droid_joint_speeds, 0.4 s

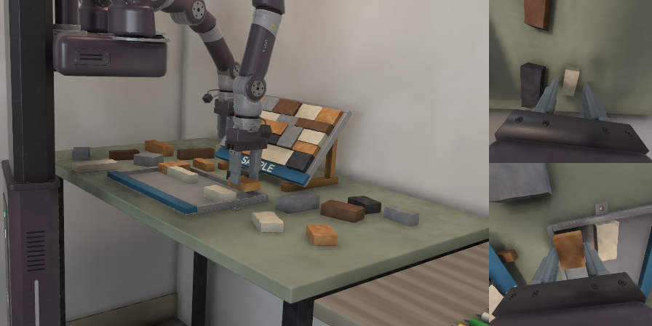R joints -9 78 -11 126 0 -14 -95, 343 -141 55, 0 0 -100, -97 -25 0, 48. L joints 26 82 13 45 0 41 -19, 524 415 55, -1 0 -100, -12 99 0, 45. Torso joints 905. Base. Camera -269 -1453 413, 41 89 -22, 91 -41 5

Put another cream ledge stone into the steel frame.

[-0.01, 0.00, 0.00, 0.00, 0.01, 0.01, -0.03, 0.62, 0.00, 0.01, 0.00, -0.01, 0.00, 0.00, 0.00, 0.52, 0.000, 0.000, 0.000, 0.000]
